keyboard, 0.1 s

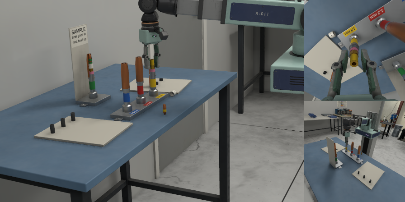R -19 410 1807, 0 100 0, -84 0 -55, 29. Camera 1388, -1 29 96, 100 5 0

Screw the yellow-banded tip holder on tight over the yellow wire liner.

> q1 x17
